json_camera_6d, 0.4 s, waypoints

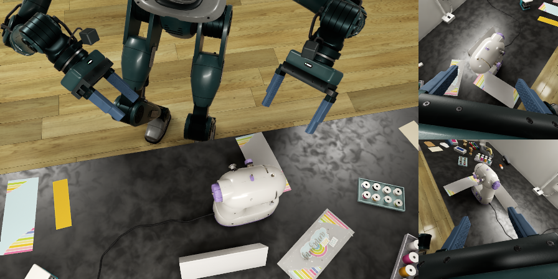R -177 -74 744, 72 64 27, -18 55 -81, 72. L 167 -54 744, -41 86 32, -64 -51 58, 110. Camera 897, 4 -49 -87
{"right": {"position": [-0.177, -0.074, 0.744], "rotation": [0.670, -0.537, -0.512, -0.181, 0.551, -0.815], "gripper": 0.072}, "left": {"position": [0.167, -0.054, 0.744], "rotation": [-0.655, -0.033, -0.755, -0.637, -0.513, 0.575], "gripper": 0.110}}

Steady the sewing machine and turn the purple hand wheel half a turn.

{"right": {"position": [-0.089, 0.009, 0.748], "rotation": [0.738, -0.629, -0.244, 0.028, 0.390, -0.920], "gripper": 0.072}, "left": {"position": [0.157, -0.008, 0.735], "rotation": [-0.856, 0.065, -0.513, -0.444, -0.600, 0.666], "gripper": 0.110}}
